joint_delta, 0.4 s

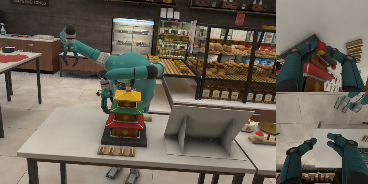R joints 141 94 -84 108 121 -109 -66, 404 -314 313, 0 0 -100, -40 91 0, 27, tips 0 -23 145, 12 22 147, -12 21 147. L joints 118 38 -86 89 -89 96 -118, 517 64 82, 7 28 -96, -97 23 0, 18, tips 0 18 145, 12 -18 146, -12 -17 147. Torso joints 412. Base. Camera 1729 647 678, -90 -30 -32, -34 94 8

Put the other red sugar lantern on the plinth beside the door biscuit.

R500501500500500500499501t500500500i500500500m500500500 L488532498485460463337485t500493498i500506498m500506498 B500500500
